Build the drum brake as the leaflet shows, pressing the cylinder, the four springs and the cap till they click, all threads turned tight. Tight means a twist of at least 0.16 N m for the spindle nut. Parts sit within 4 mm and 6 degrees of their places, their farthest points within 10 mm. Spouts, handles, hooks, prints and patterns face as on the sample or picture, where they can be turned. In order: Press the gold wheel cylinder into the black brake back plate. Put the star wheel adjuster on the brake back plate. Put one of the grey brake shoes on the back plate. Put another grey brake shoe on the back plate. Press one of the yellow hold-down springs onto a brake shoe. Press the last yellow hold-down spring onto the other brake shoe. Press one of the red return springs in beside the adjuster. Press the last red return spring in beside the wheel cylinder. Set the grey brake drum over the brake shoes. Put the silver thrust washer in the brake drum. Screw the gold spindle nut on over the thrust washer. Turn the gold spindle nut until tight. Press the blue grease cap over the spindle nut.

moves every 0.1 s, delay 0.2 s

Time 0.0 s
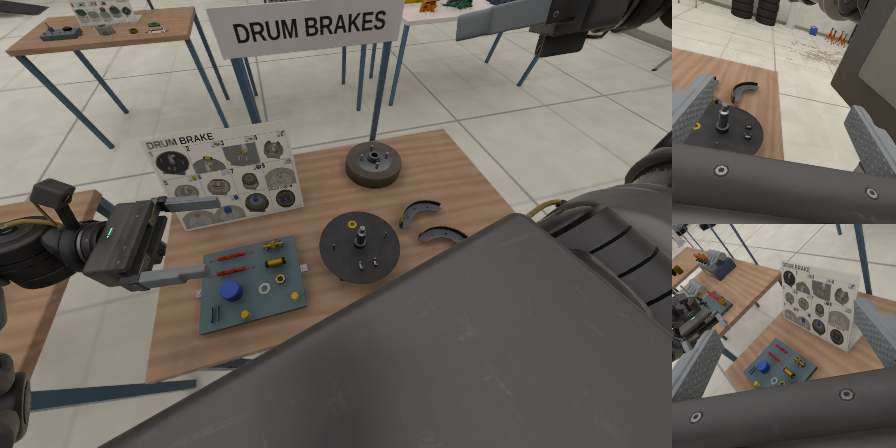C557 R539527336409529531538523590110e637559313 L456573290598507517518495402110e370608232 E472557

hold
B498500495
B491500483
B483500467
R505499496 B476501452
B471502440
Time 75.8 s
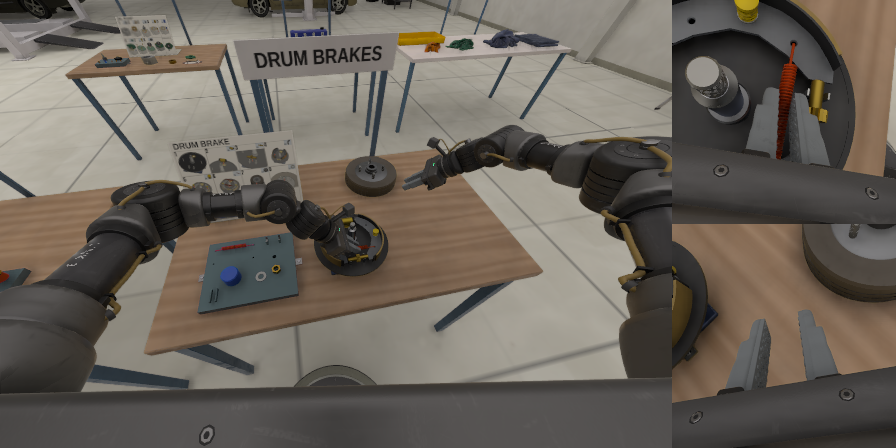C551 R560632396436572527539500592025e615558316 L518647342563576513519501402020e414582321 E499551

hold
hold
hold
L500492499
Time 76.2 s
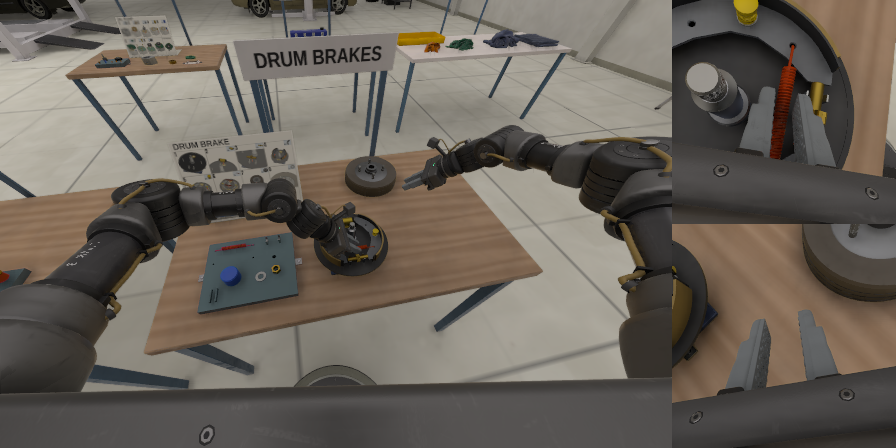C551 R560632396436572527539500592025e615558316 L518647342563577513519500402017e414582321 E499551

L498484499500500500512
L486478498e485482501
L471479497
L455484496
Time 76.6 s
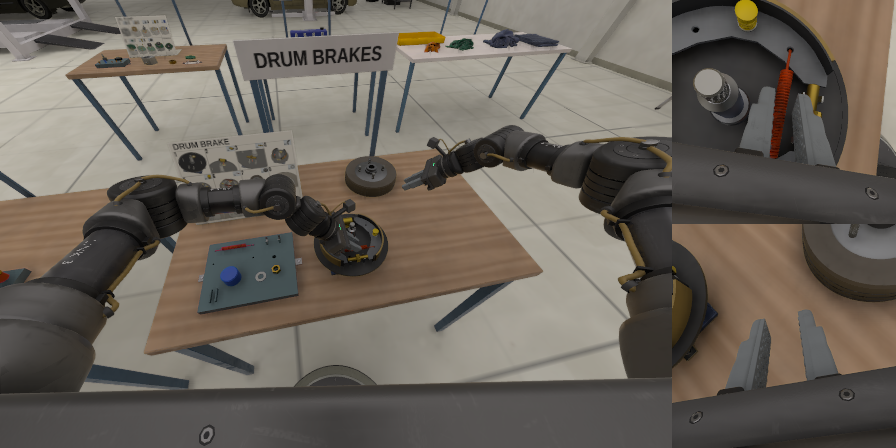C551 R560632396436572527539500592025e615558316 L517643341563577513519500402017e414580321 E499551

L444491495
L440497495
L440500496
L441503496
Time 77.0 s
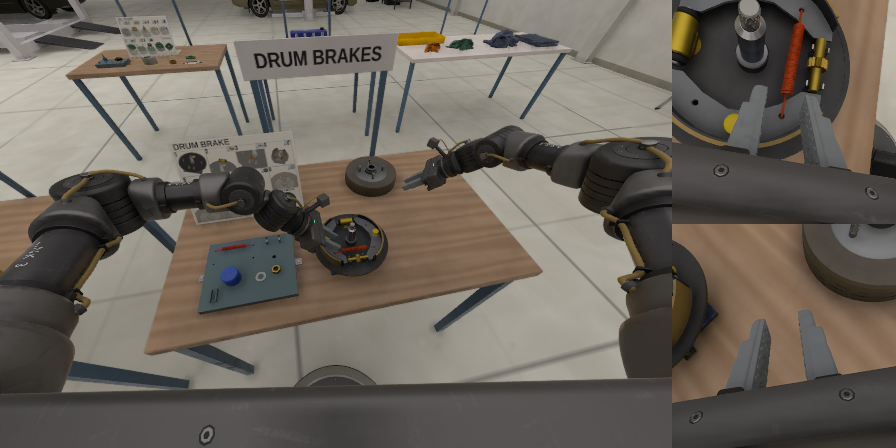C551 R560632396436572527539500592025e615559316 L495638340563577513519501402029e393574315 E499551

L441504497
L441506498e457493467
L441506499e462493467
L440507501e465491467
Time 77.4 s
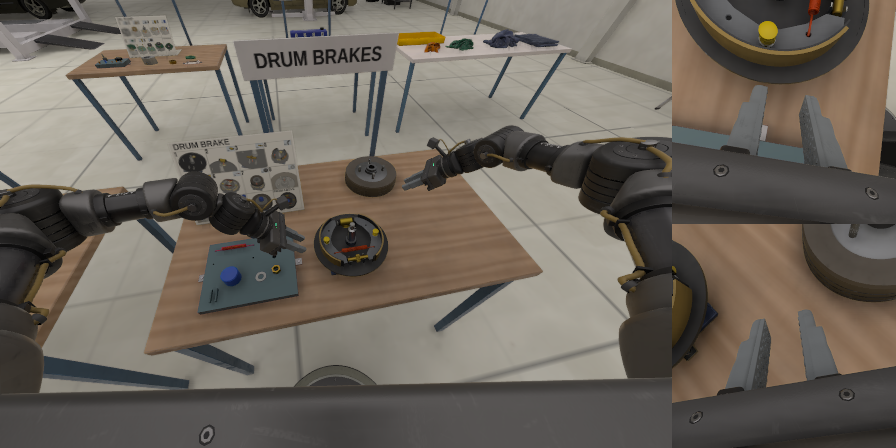C551 R560632396436572527539500592025e615559316 L472639338563577513519501402029e374572302 E499551

L441508501
L441509503
L441510505
L442511508
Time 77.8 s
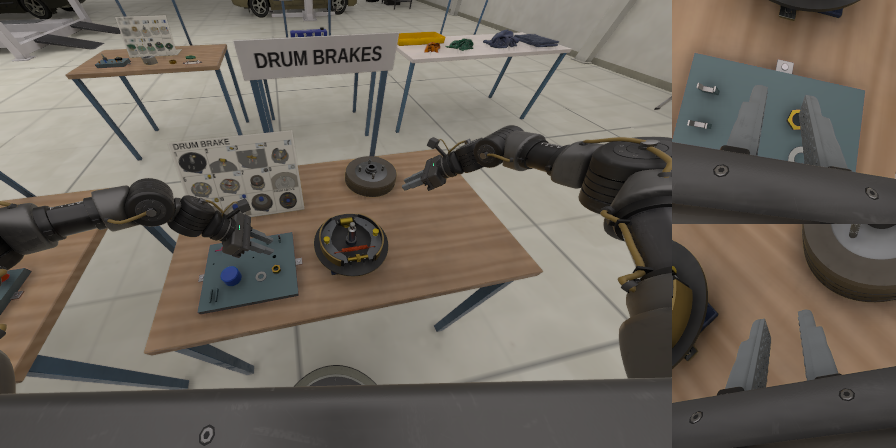C551 R560632396436572527539500592025e615559316 L451641339563577513519501402029e363570292 E499551

L444512512
L447514518
L453514522
L467511523
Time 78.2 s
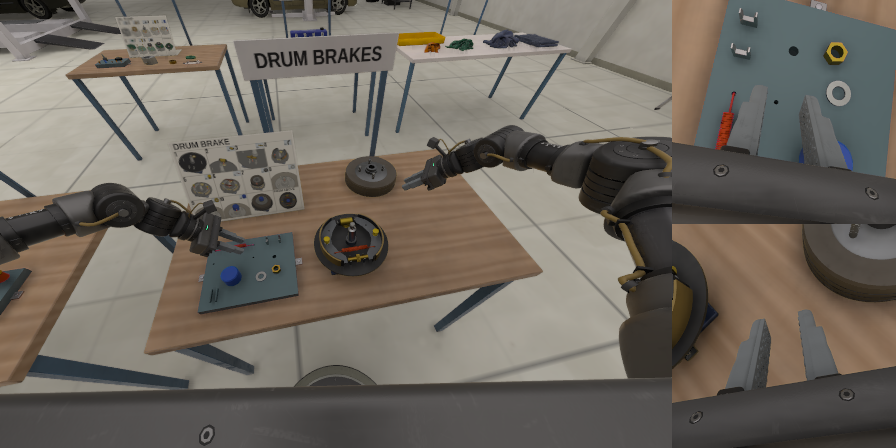C551 R560632396436572527539500592025e615559316 L427646343563577512519500402029e356568283 E499551

L481508520500500500500
L493504513
L498501505
hold
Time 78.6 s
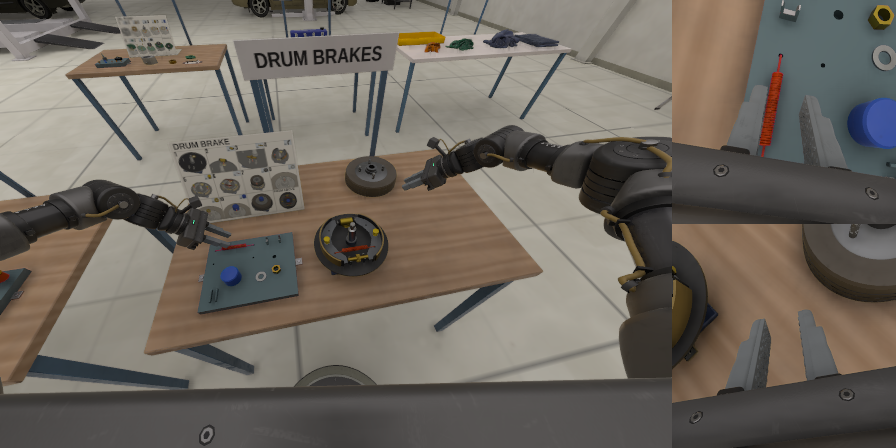C551 R560632396436572527539500592025e615558315 L415650351563577512519500402029e359569286 E499551

hold
hold
L503506501
L505512502
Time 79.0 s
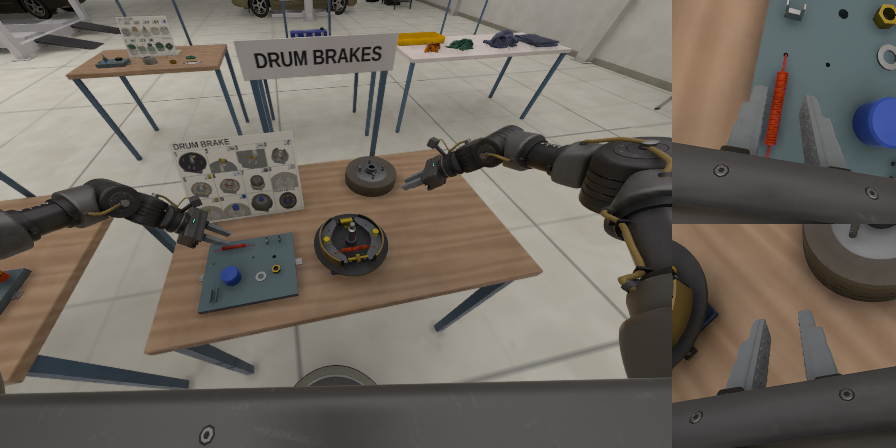C551 R560632396436572527539500592025e615558316 L415650352563577512519500402029e359569287 E499551

L506520501500499500500
L503523501
L502521500
L501515500
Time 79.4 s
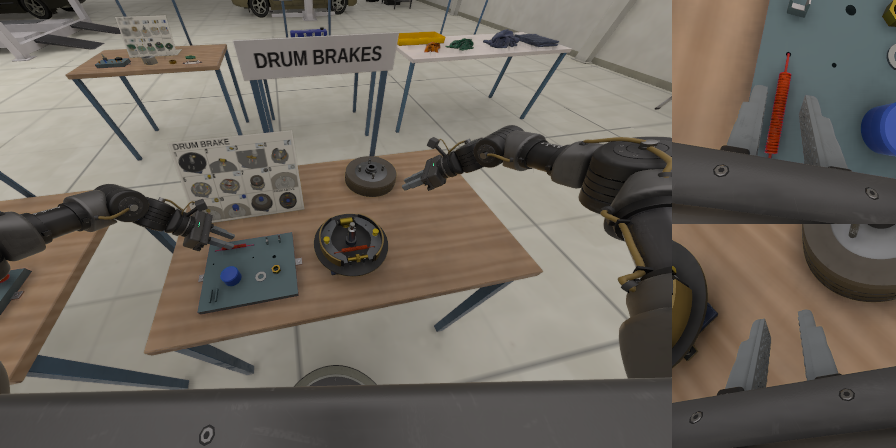C551 R560632396436572527539500592025e615558316 L417656352563577513520500402029e360572288 E499551

L500508500
hold
hold
L500499500500500500471
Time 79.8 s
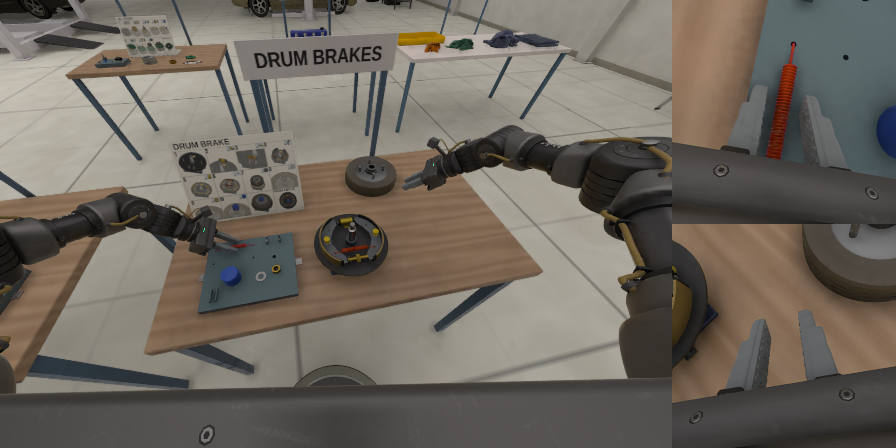C551 R560632396436572527539500592025e615558316 L417661352563577513520500402029e362575289 E499551

hold
hold
hold
hold
L500500499
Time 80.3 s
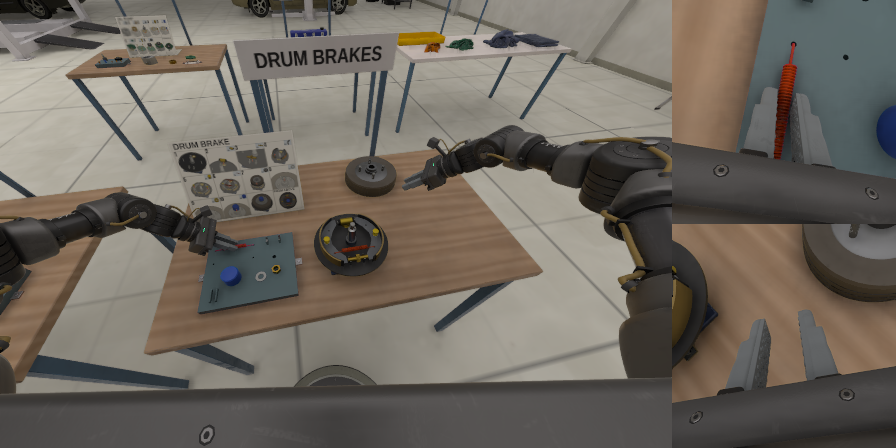C551 R560632396436572527539500592025e615559316 L417661352563577513520500402011e362575289 E499551

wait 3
L500492500
L502484501
L512476502
L524472502
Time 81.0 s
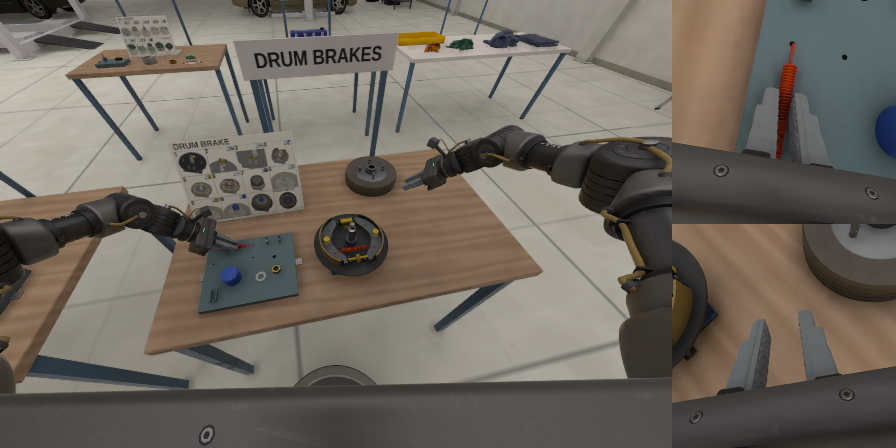C551 R560632396436572527539500592025e615558316 L417660352563577513520500402011e362575288 E499551

L538472504
L547475506e510491515
L552478506
L553481506
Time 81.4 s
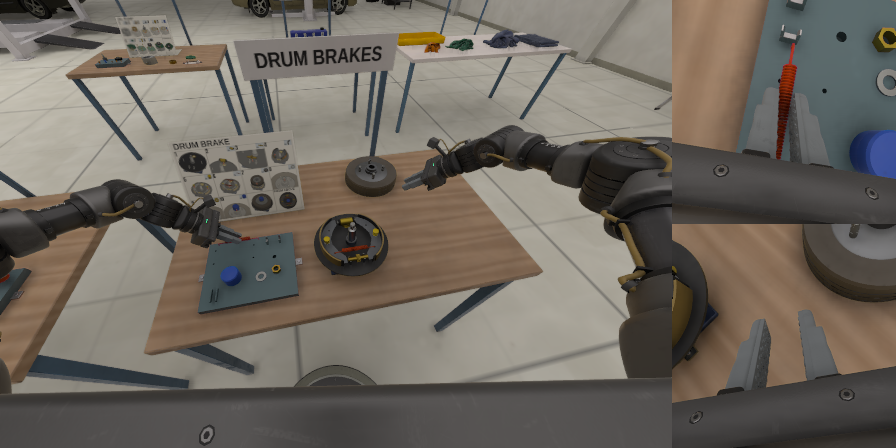C551 R560632396436572527539500592025e615559316 L428649354563577513520500402011e363570292 E499551

L555483506
L554485506
L554486506
L555488506
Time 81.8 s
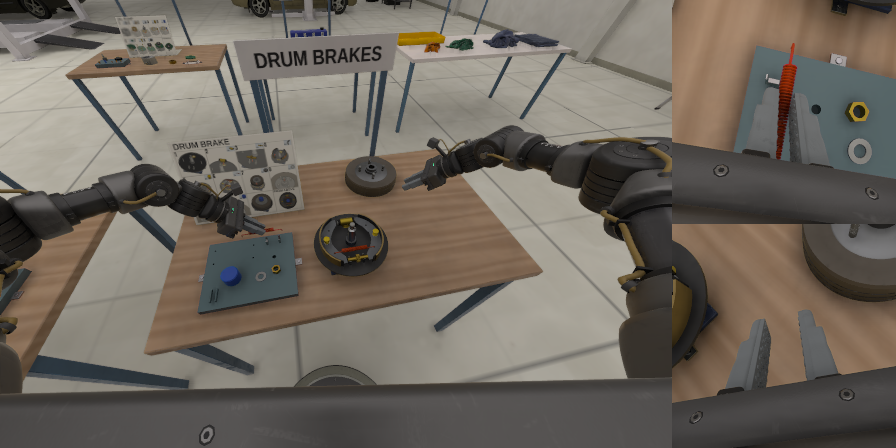C551 R560632396436572527539500592025e615559316 L450642356563577513520500402011e371569301 E499551

L555489506
L556490506
L555491506
L555493506
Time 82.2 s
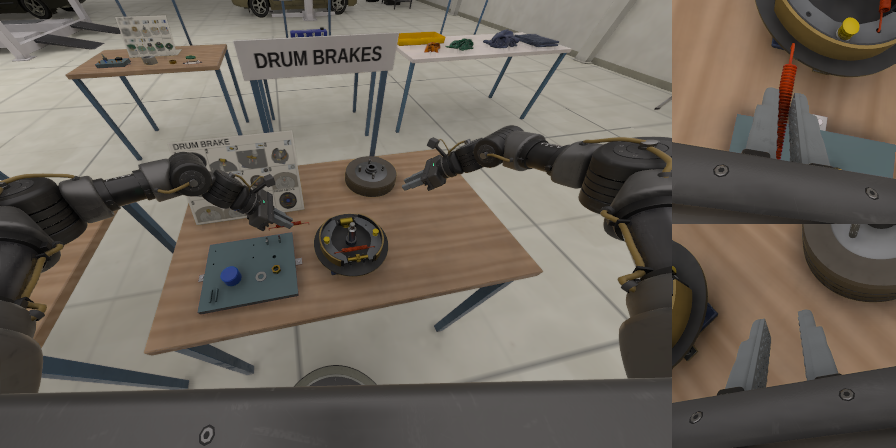C551 R560632396436572527539500592025e615559316 L472637358563577513520500402011e384570311 E499551

L556494506
L556497507
L554501507
L549506505
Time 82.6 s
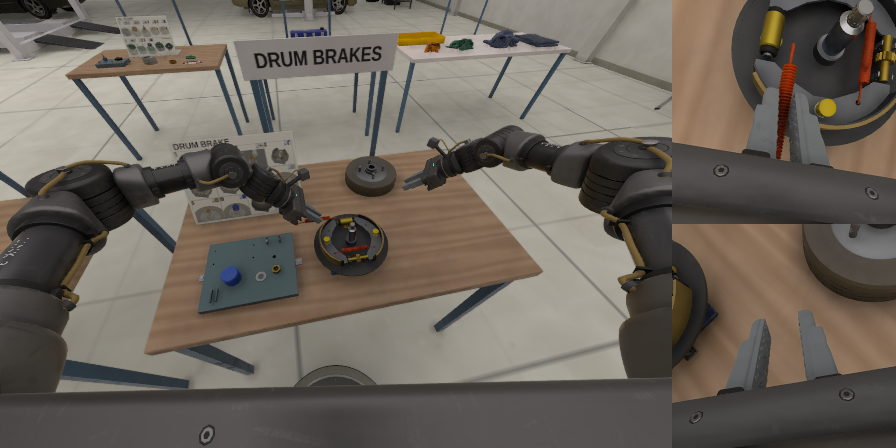C551 R560632396436572527539500592025e615559316 L494634361563577512520500402011e402571320 E499551

L535510503
L521512502
L508509501
L502504500500501500500
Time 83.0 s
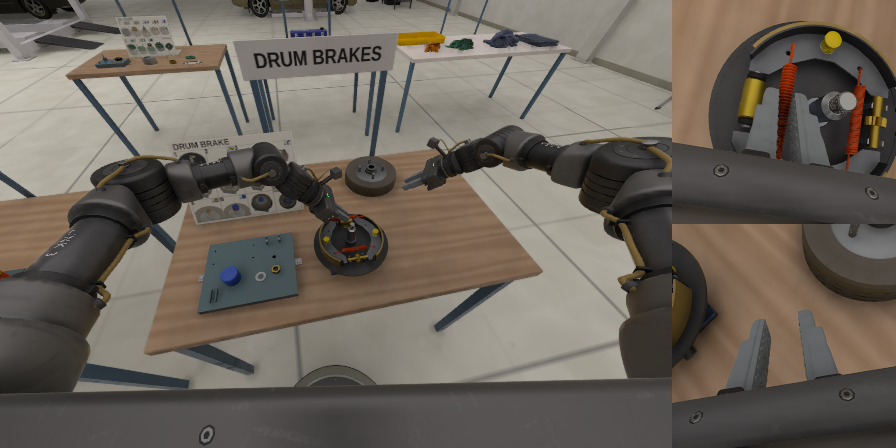C551 R560632396436572527539500592025e615559316 L511637363563577513520500402011e415573323 E499551

hold
hold
hold
L500505499
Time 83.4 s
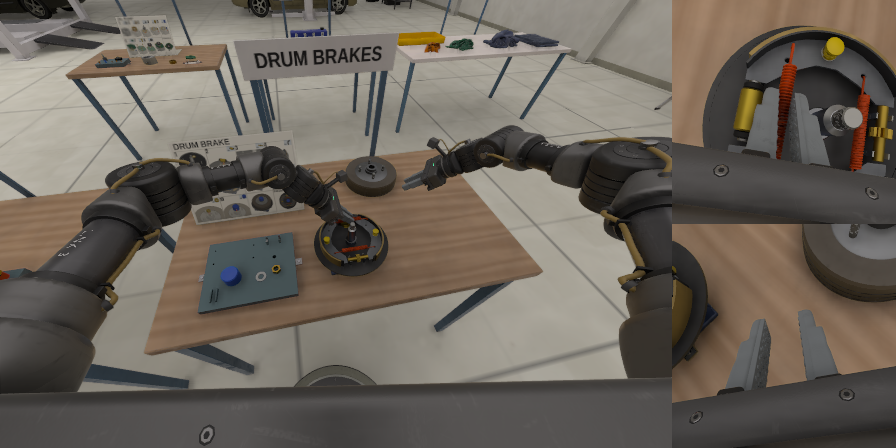C551 R560632396436572527539500592025e615559316 L513639363563577512519500402011e417574324 E499551

L500510499
L500512499
L500511500
L500511500
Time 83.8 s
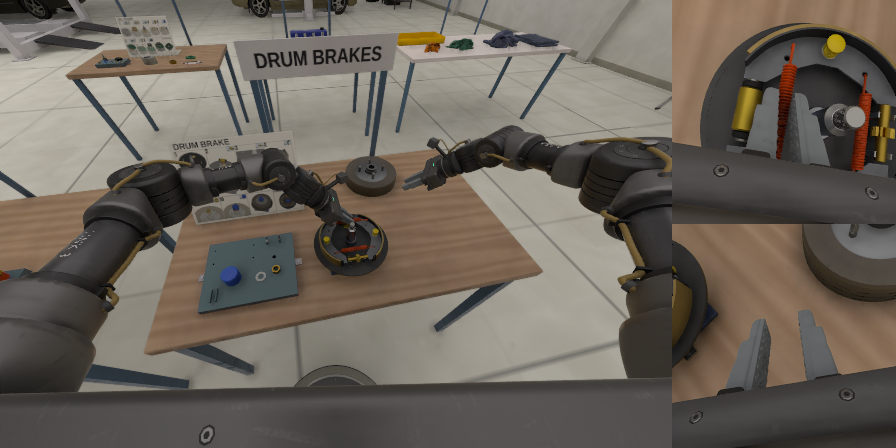C551 R560632396436572527539500592025e615559316 L513641363563577512519500402011e417576323 E499551

L500511500
L500510500
L500508500
L500505500
